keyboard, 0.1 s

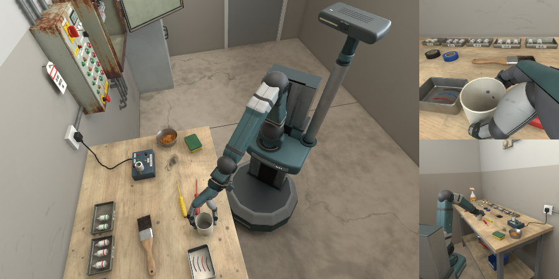R -62 859 303, 10 70 -71, -99 0 -13, 56, tips 14 12 124, 21 83 125, 4 84 125. Camera 1813, -4 77 64, 100 5 0

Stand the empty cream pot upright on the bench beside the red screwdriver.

> thumb 0 -5 0 index 0 4 0 middle 0 3 0
